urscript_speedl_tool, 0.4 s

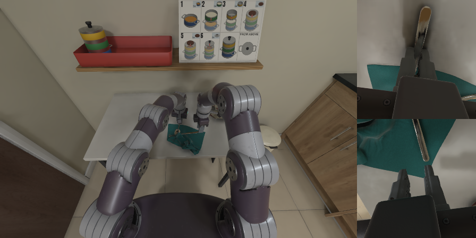R 128 624 483, 1 100 0, -10 0 99, 25. L 8 671 582, 2 99 13, 98 1 -20, 9. Base. Head 0 48. Camera 685, 0 74 67, 100 0 0

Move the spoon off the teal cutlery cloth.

speedl(in_tool([0.000, 0.000, 0.000, 0.00, 0.00, 0.00]), a=5) # right
rq_move(188) # right
speedl(in_tool([0.001, 0.001, -0.010, 0.00, 0.00, 0.00]), a=5) # left
rq_move(255) # left
set_base([0.000, 0.000, 0.000])
set_head([0.00, 0.00])
